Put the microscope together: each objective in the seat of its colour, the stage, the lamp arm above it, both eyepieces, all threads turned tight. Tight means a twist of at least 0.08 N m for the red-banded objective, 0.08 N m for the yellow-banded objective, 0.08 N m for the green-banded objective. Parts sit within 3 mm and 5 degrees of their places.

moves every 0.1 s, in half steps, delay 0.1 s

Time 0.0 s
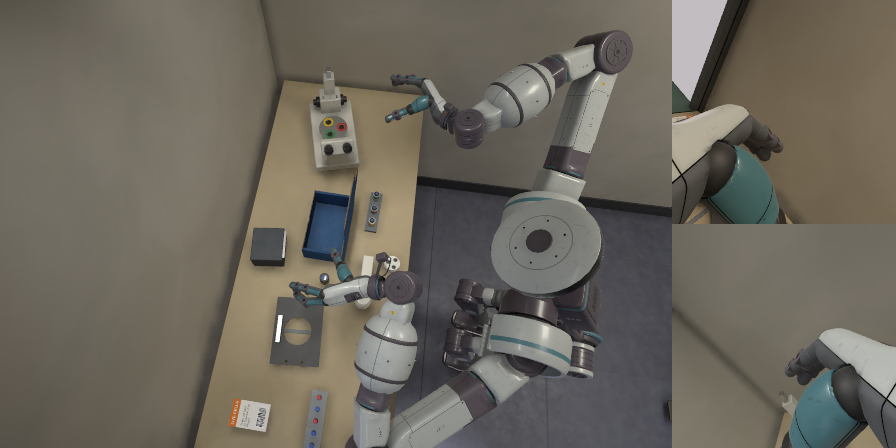C568 R539771464408535517518500598119t521486652i530630654m506630655e683746480 L482790336439546564572498570119t521514652i530370654m506370654e517812219

hold
R500496500 L500496500e498504506
R502488501e502492501 L502488501e492522516
R503478499e502480501 L502476501e491528527
R503468499e503468499 L500468500e492524531
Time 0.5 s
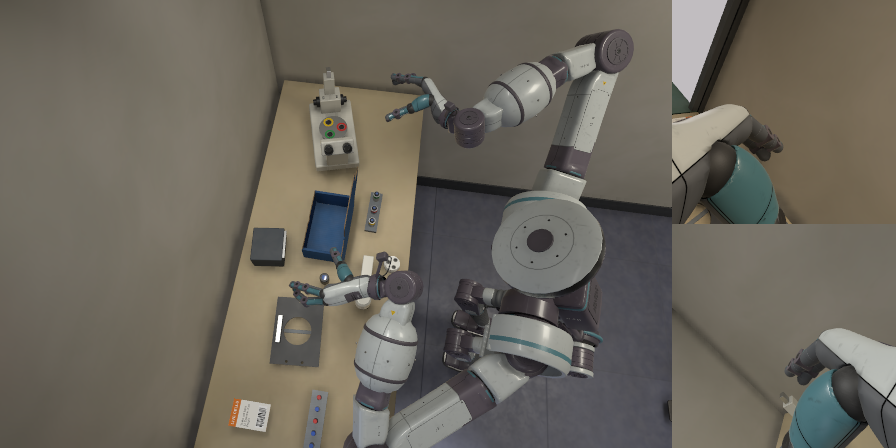C568 R539769464408535517518500598119t521486652i530630654m506630655e683744480 L482787336439547564572498570119t521514652i530370654m506370654e516816222

R501456498e503456497 L500458500e494512532
R500448500e504452495 L500450500e495506534
R500442500e504448493 L500440500501500503500e493500538
R502448501e504452493 L502446501e495494532
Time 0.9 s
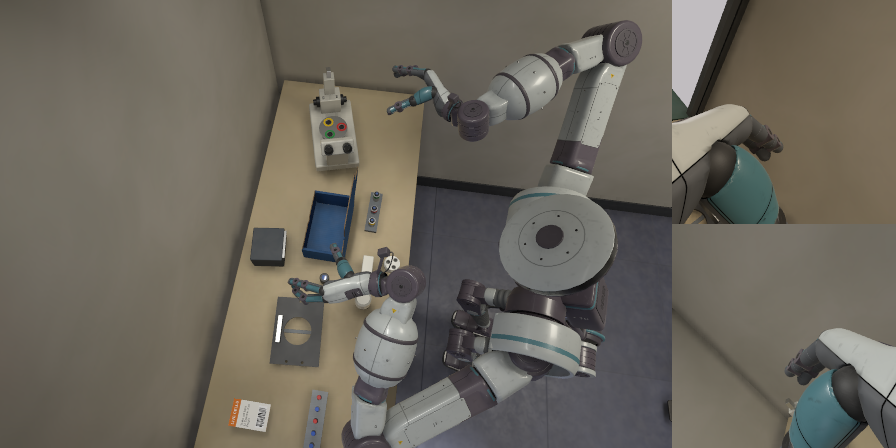C568 R539758464408535517518500598119t521486652i530630654m506630655e684735479 L482777335439546564572498569119t521514652i530370654m506370654e515817229

R500454500e504454495 L502454501e497488527
R500460500e501458496 L500460500e502486520
R500458500501500503500e503456497 L499460502e501484522
R500456500e504454495 L500456500e501482522
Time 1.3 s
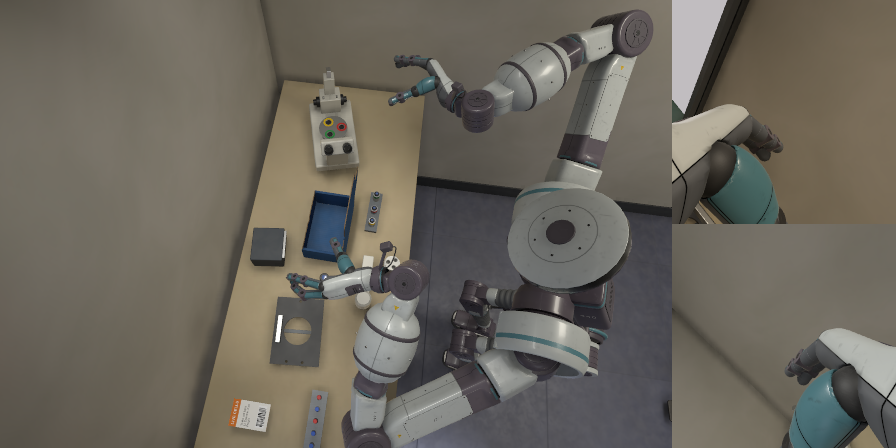C568 R539749464408535517518500598119t521486652i530630654m506630655e685725478 L482767335439546565572498569119t521514652i530370654m506370654e515814234

R500458500e502454494 L500456500e502478518
R502460501e501456496 L500460500e504474514
R502456501e503454497 L500458500e503470510
R500454500e504452495 L500454500e503466510
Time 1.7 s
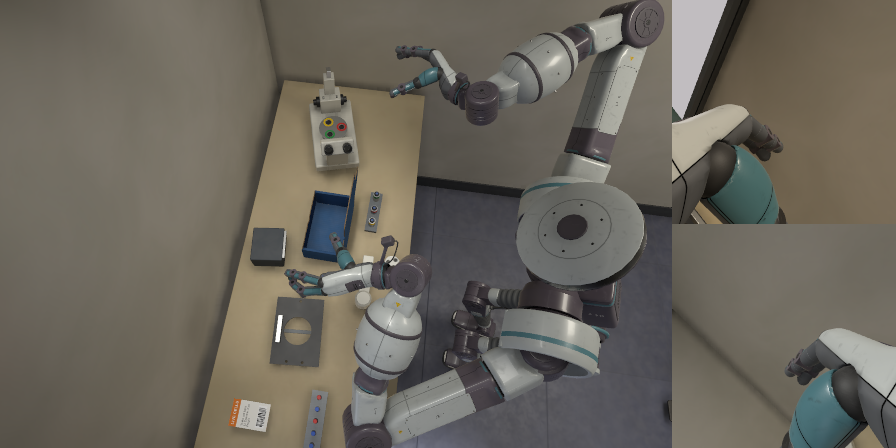C568 R539740464408534517518499598119t521486652i530630654m506630655e685716477 L482759335439546564572498570119t521514652i530370654m506370654e515809237

R500456500e502452494 L500454500e503466510
R501456498e502452494 L500456500e505468510
R500456500e504450495 L500456500e506468508
R500456500e504450495 L500456500e508468509
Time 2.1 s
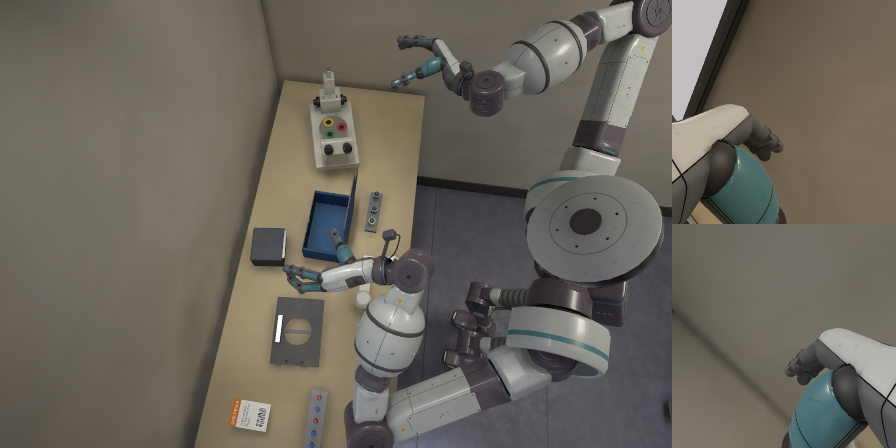C568 R539730464407534517518499598119t521486652i530630654m506630655e686706476 L482749335439546565572498569119t521514652i530370654m506370654e516802239

R502456501e504450495 L500456500e506470513
R503456499e502448494 L500458500e508474513
R500458500e502446494 L500458500e509476516
R500458500e500444494 L500458500e513480519
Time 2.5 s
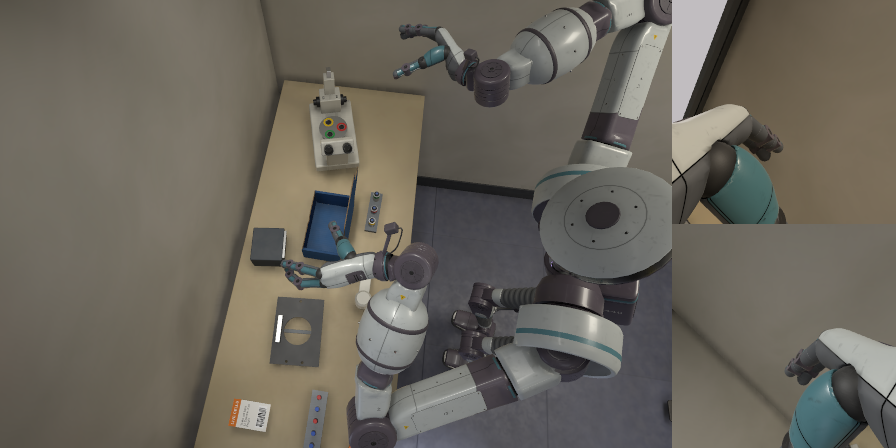C568 R539721464407534517518499598119t521486652i530630654m506630655e686695475 L482740335439546565572498569119t521514652i530370654m506370654e518796241

R497460501e500442494 L500460500e516484522
R497466501e498442493 L499468502e520488517
R497480501e495452496 L497482501e521494513
R496492501499500497500e494470498 L496494501e515504511
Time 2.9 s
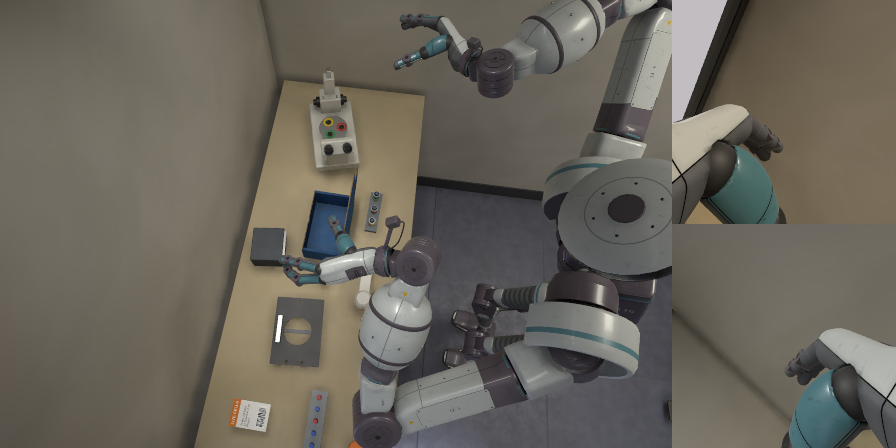C568 R539715464407534517518499598119t521486652i530630654m506630655e686684474 L482733335439546565572498569119t521514652i530370654m506370654e522793245

R496502501 L496504501e508508509
R497504501 L497506501498500499500e500506506
Le496496505
hold
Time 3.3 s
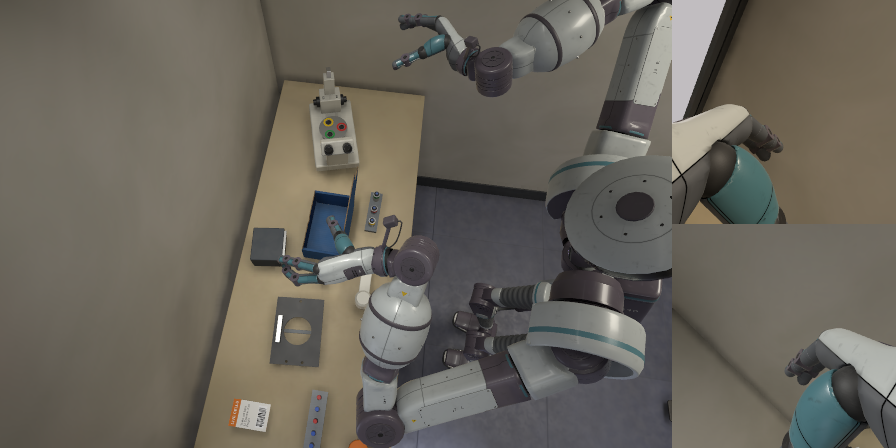C568 R538716464408535517518500598119t521486652i530630654m506630655e685683474 L481734336439547564572498569119t521514652i530370654m506370654e522795246

hold
B499501502
L500498500 B495506508
B489513519
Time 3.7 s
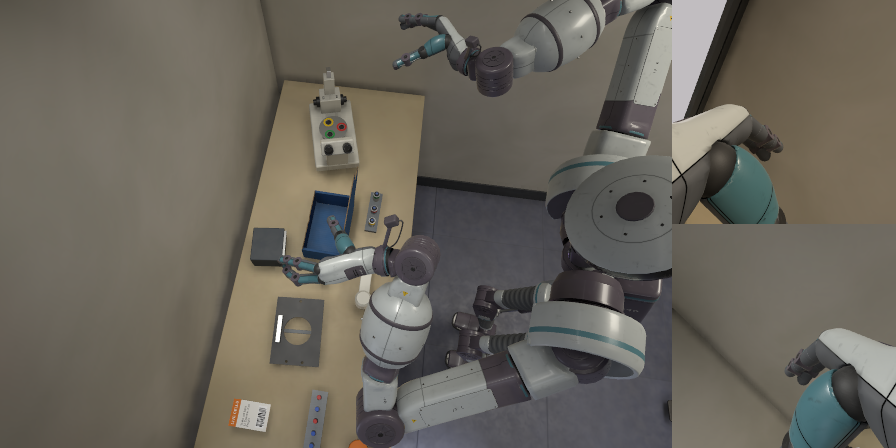C568 R537716462408535515516500599119t521486652i530630654m506630655e684683473 L482734333438547563571499571119t521514652i530370654m506370654e523795244

B482520531
B476526541
R505490485 B472531547
B470533550
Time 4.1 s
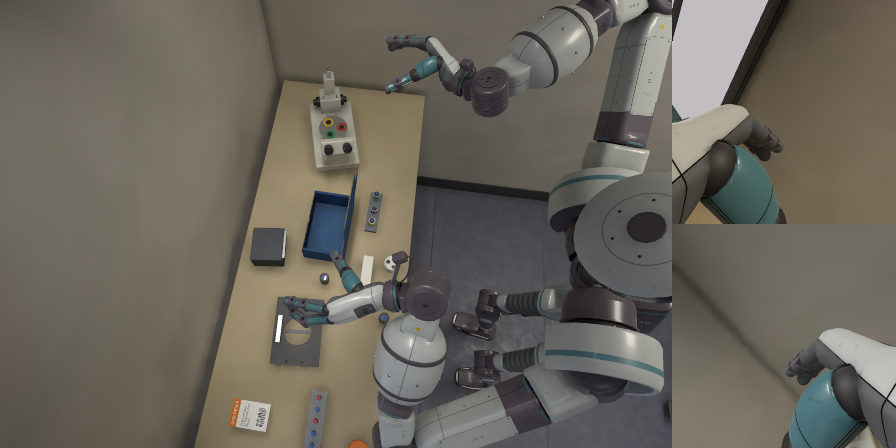C568 R529715437407535506506500600119t521486652i530630654m506630655e674683463 L487734302432547557563499577119t521514652i530370654m506370654e538795218

B469533551
B471531549
B474528544
B479523536
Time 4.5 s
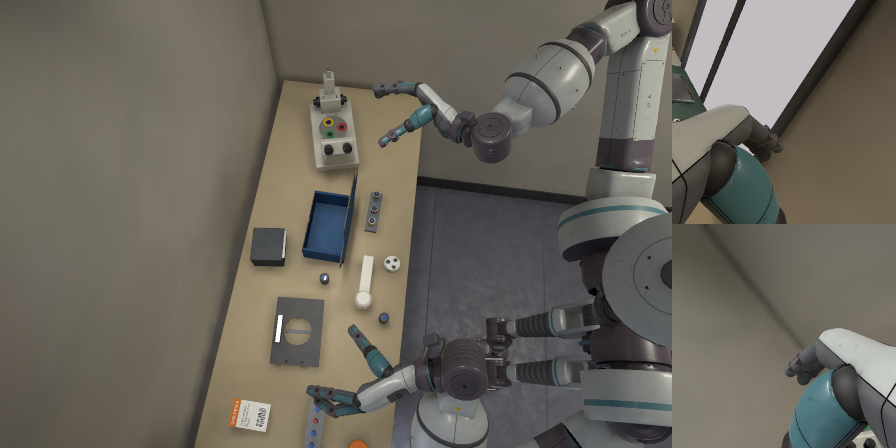C568 R523715401407535493493499600119t521486652i530630654m506630655e662683447 L500734262425546547552498585119t521514652i530370654m506370654e562795186

B485517526
B492510515
hold
hold
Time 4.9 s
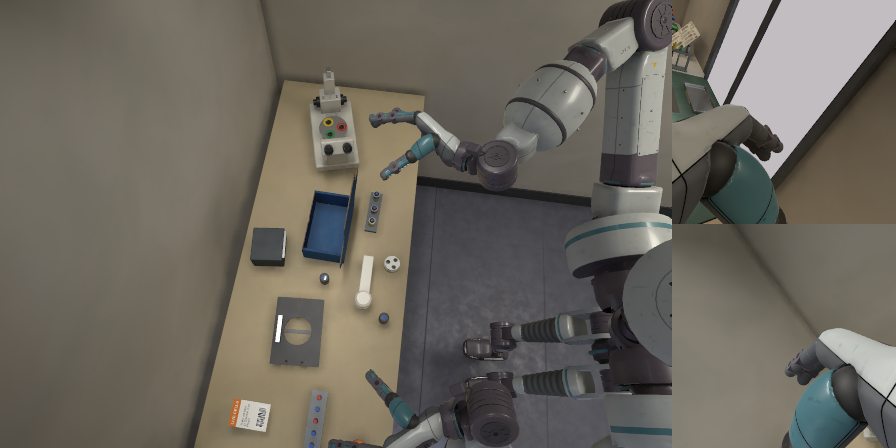C568 R522715387407535489488499599119t521486652i530630654m506630655e658683441 L507734247422546543548498588119t521514652i530370654m506370654e572795175

hold
hold
hold
hold
